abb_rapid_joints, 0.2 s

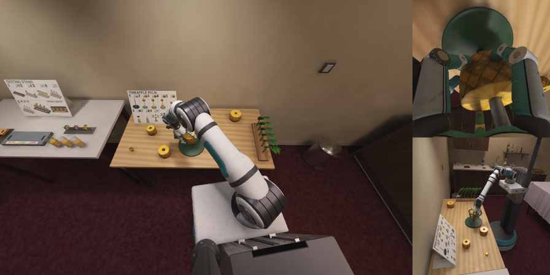R joints -30 67 72 -22 50 126, 626 247 905, 5 -30 -95, 16 -94 31, 133, tips 0 -41 145, 43 -21 146, 57 72 143, -57 70 144, -42 -21 146. Torso joints 852. Base. Camera 14 179 1785, 55 -8 -83, -14 -99 0
MoveAbsJ [-30.2,66.7,71.8,-22.0,49.9,126.1], vmax, fine, tool0;
g_MoveTo 132.6;
Set_thumb [0.0,-41.2,144.7];
Set_index [43.0,-21.2,146.3];
Set_middle [57.3,71.9,143.3];
Set_ring [-56.7,69.7,144.3];
Set_little [-42.0,-21.0,146.2];
Set_torso [851.9];
Set_base [0.0,0.0,0.0];

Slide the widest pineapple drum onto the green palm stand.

MoveAbsJ [-30.3,71.5,68.6,-23.0,48.4,127.2], vmax, fine, tool0;
g_MoveTo 117.9;
Set_thumb [0.0,-39.1,144.3];
Set_index [9.0,-1.2,131.2];
Set_middle [32.6,47.3,150.4];
Set_ring [-30.4,44.3,150.5];
Set_little [-7.7,-0.8,130.0];
